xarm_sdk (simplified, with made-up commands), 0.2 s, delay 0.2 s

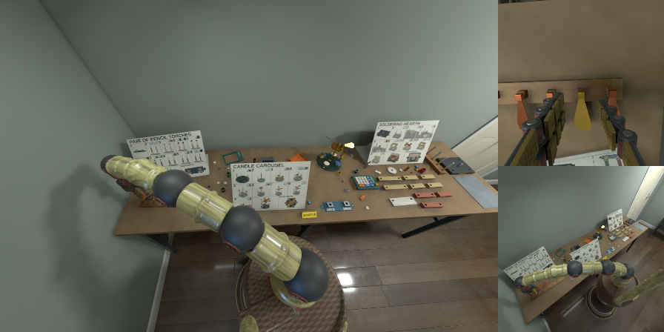R 657 539 108, 0 -1 -100, 33 94 -1, 45. Base. Camera 50 172 936, 57 -23 -79, -36 -93 1
arm.set_servo_cartesian([657.3, 539.4, 107.8, -179.5, 0.3, 160.9])
arm.set_gripper_position(293)
base.move(0.0, 0.0, 0.0)

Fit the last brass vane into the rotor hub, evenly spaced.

arm.set_servo_cartesian([657.8, 538.6, 90.8, -179.6, 0.3, 160.9])
